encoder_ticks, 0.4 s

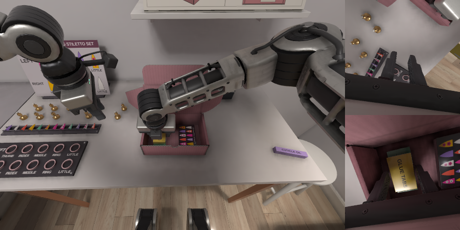R joints 92 3 -112 101 73 -71 103, 381 48 33, 24 0 -97, 0 -100 0, 53. L joints 119 57 -114 128 95 -78 -1, 369 207 171, 14 0 -99, -93 -35 -13, 24. Torso joints 387. Base. Head 0 50. Camera 117 0 456, 64 0 -77, 0 -100 0
3091,2084,776,3197,2877,1241,3221,53,3399,2693,747,3503,3127,1160,2035,24,387,0,0,2048,2047,2618

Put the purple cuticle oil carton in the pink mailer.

3101,2089,786,3204,2887,1234,3217,53,3399,2693,747,3503,3127,1160,2035,24,387,0,0,2048,2047,2617
